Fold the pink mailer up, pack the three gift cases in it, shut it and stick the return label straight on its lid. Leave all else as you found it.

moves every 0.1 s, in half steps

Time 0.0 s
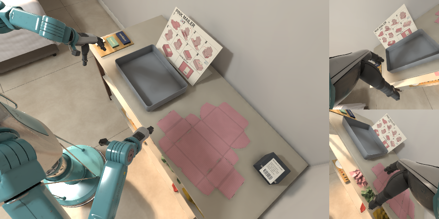C563 R490686300500600500557500582096t515488623i521606624m504606625e457648211 L435659391500600500443500418096t515512623i521394624m504394625e354624400

hold
R502500500
R506502499500502500500
R514504499500504502500e501510506
R525506496501508504500e500520512
R533508498501510506500e501526516
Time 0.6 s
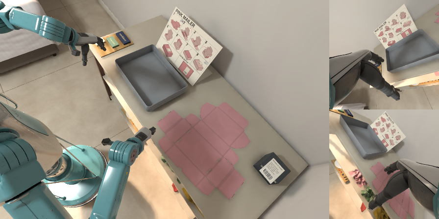C563 R493687300499600500559501580096t515488623i521606624m504606625e458650212 L435659391500600500443500418096t515512623i521394624m504394625e354624400

R539512497501512508500e504530521
R543514500502514511500e505534527
R544518502503514515500e506540536
R545518508503514517500e510542543
R542522516505512519500e513542551
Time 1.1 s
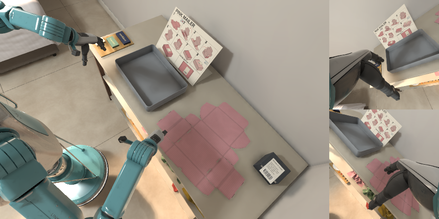C563 R503690300489599503567506574096t515488623i521606624m504606625e459659220 L435658391500600500443500418096t515512623i521394624m504394625e354624400

R536522525506508521500e516540558
R530518534506504521500e519536564
R525516543506502523500e521532571
R519510552508498524500e524526578
R513504559510494524500e526518580
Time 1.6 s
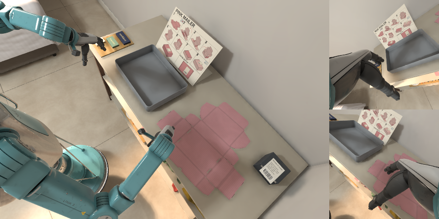C563 R511695310466594509568518571096t515488623i521606624m504606625e465668238 L435659391500600500443500418096t515512623i521394624m504394625e354624400

R506498564508490524500e526510580
R500490567508488522500e526502580
R496484566509486520500e523496575
R495478562507486516500e522490569
R493476558506486513500
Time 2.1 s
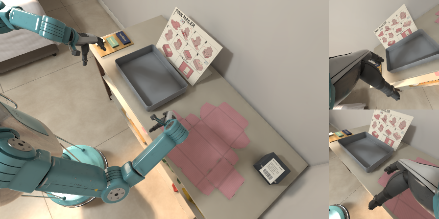C563 R510692327447584510555525580096t515488623i521606624m504606625e472668258 L435659391500600500443500418096t515512623i521394624m504394625e354624400

R493474550506488511500
R492476541504488509500
R494480531503490507500
R496486522503494505500
R497492514502498502500
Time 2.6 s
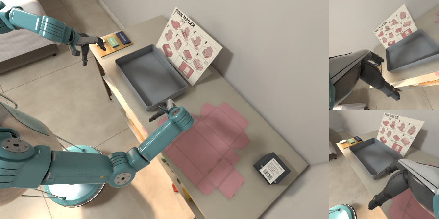C563 R508686337440580508545526586096t515488623i521606624m504606625e475664269 L435659391500600500443500418096t515512623i521394624m504394625e354624400

hold
R500498500500500500500
hold
hold
hold
B501498498
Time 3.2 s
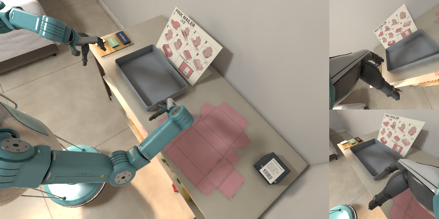C563 R508686338440579507544526586096t515488623i521606624m504606625e475664270 L435659391500600500443500418096t515512623i521394624m504394625e354624400

B505492494
B511482488
B517473481
B522464475
B526457470
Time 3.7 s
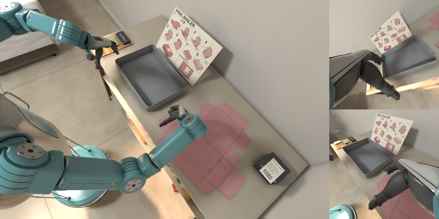C563 R523686329440579511549526583096t515488623i521606624m504606625e487664262 L453659386500600500438500421096t515512623i521394624m504394625e373624399

B529452467
B531448464
B533445461
B534444460
B533444461
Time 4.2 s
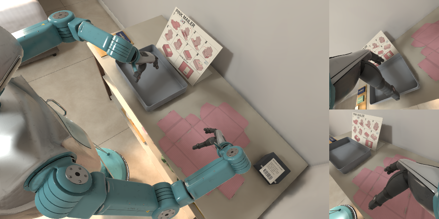C563 R561686301442579519561526575096t515488623i521606624m504606625e515664241 L500659368500600500428500431096t515512623i521394624m504394625e422624392

B531447463
B529451466
B527456469
B523462473
B518470479
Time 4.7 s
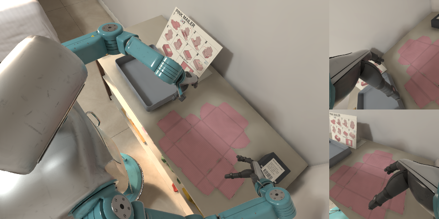C563 R591686272445579527570526567096t515488623i521606624m504606625e538664218 L539659346500600500420500440096t515512623i521394624m504394625e465624380

B513479485
B507489492
hold
hold
hold
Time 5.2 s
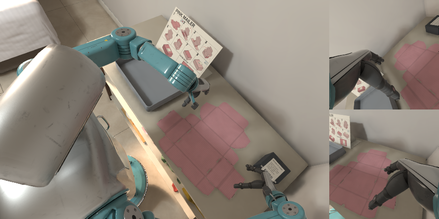C563 R597686266446579528571526565096t515488623i521606624m504606625e543664213 L547659341500600500418500443096t515512623i521394624m504394625e474624377

hold
hold
hold
hold
R500502500 L500502500
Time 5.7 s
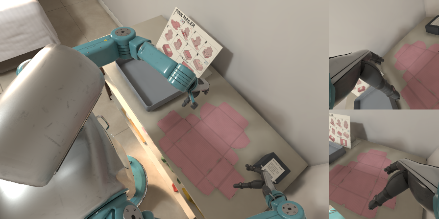C563 R597686266446579528571526565096t515488623i521606624m504606625e543664213 L547659341500600500418500443096t515512623i521394624m504394625e474624377

R500512500e500510498 L502512500e503532496
R500528500e503526496 L502528500e507562495
R502542500e503540494 L500542500e509580494
R502552500e503546494 L502550500e509584494
R500554500e501548496 L502554500e507582493
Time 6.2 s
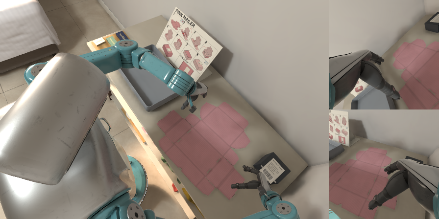C563 R597694266446579528571526565096t515488623i521606624m504606625e543671212 L547667341500600500418500443096t515512623i521394624m504394625e476639375

R500548500e501546496 L500548500e507572495
R500542500e503542496 L500542500500500500500e509564498
R500538500e505542495 L500538500e509558498
R500538500e505542495 L500538500e511560498
R500540500500500502500e505544495 L500542500e511564496
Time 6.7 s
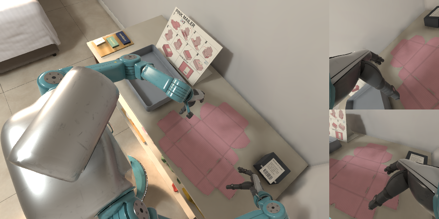C563 R597706266446579528571526565096t515488623i521606624m504606625e543683211 L547678341500600500418500443096t515512623i521394624m504394625e478657375

R500542500e505546495 L500544500e511568494
R500544500500500500500e503546494 L500544500e511568494
R500542500e501544492 L500542500e512568492
R500536500e504542491 L500536500e512566488
R500526500e506538489 L498526500e516558489
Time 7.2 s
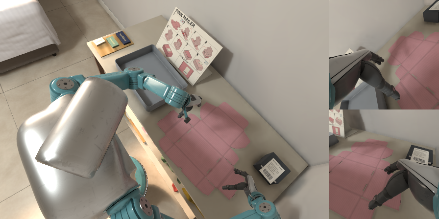C563 R597716266446579528571526565096t515488623i521606624m504606625e545695209 L547689341500600500418500443096t515512623i521394624m504394625e481675373

Re504520491 Le511532494
R498500500
hold
R498502500500500500500
R502504500
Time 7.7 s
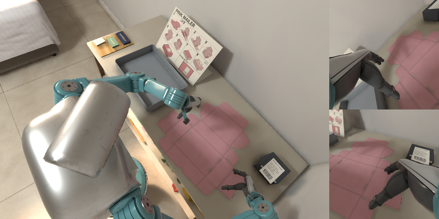C563 R597718266446579528571526565096t515488623i521606624m504606625e545697207 L547691341500600500418500443096t515512623i521394624m504394625e482679372

L500502500
R504502501 L492508501494498497500
R511508504 L477526506483492493500e468520531
R519514508 L463544514471488491500e445526553
R521516508 L457552514465488490500e432530561
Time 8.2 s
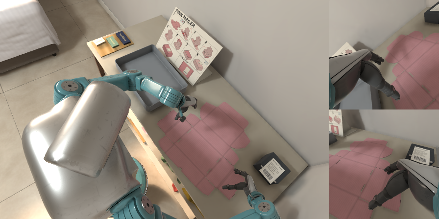C563 R599719266446579528571526565096t515488623i521606624m504606625e546697209 L543696341505599489421497439096t515512623i521394624m504394625e476682378

R523514506 L457554512463488489500e425536553
R523516506500498500500 L457554512465486492500e419548540
R523516506 L461556515465486492500e412556526
R523516506 L472566521465488490500e406562515
R523514506 L484580532465490490500e400566504
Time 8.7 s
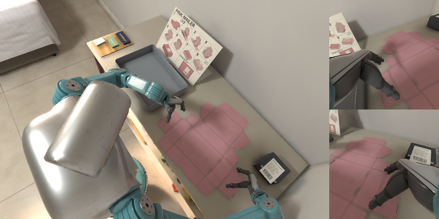C563 R606723268445579527571526566096t515488623i521606624m504606625e550695214 L533710344517590460427483433096t515512623i521394624m504394625e454695387

R523516506 L497594540465492490500
R519512506 L503586539471494493500
R509506504 L504550523485496495500
hold
hold
